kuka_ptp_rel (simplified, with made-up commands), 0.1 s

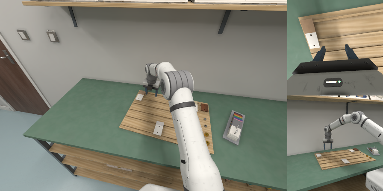R joints -22 52 63 -4 59 32, 726 249 100, 11 -2 -99, -16 -99 0, 65. Torso joints 507. Base. Camera 7 167 698, 75 15 -65, 19 -98 0

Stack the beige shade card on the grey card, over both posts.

PTP_REL {A1 -1.41, A2 3.78, A3 -6.13, A4 -0.18, A5 2.18, A6 0.74}
